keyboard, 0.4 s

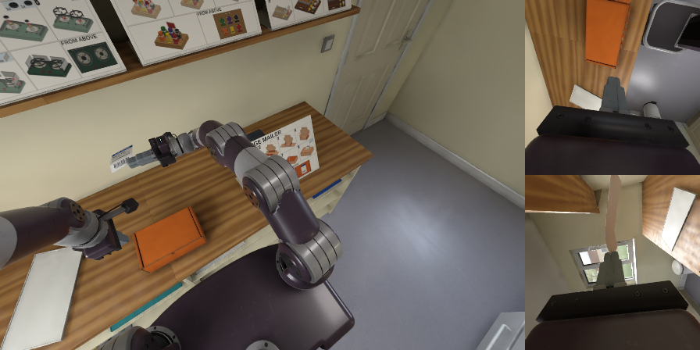R -417 523 421, -87 -1 -50, -1 100 0, 0. L -373 549 178, -11 98 17, 51 20 -84, 0. Base. Head -32 54. Camera 915, 0 81 58, 100 0 0

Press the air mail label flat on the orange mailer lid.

B -5 45 -0.2
